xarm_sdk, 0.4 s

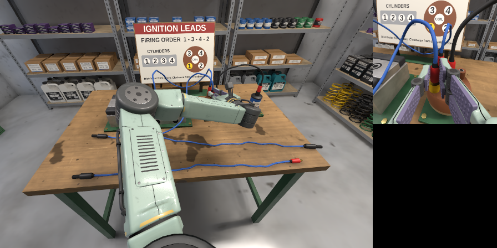R 869 -204 155, 95 23 -20, 23 -97 1, 15. Base. Head -6 42. Camera 239 -9 540, 74 -8 -66, -11 -99 0
arm.set_servo_cartesian([868.8, -203.6, 155.2, 176.9, -78.2, 16.4])
arm.set_gripper_position(109)
base.move(0.0, 0.0, 0.0)
head.move(-6.1, 41.6)

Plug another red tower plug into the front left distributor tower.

arm.set_servo_cartesian([869.9, -203.6, 141.3, 176.8, -76.8, 16.5])
arm.set_gripper_position(3)
base.move(0.0, 0.2, 0.0)
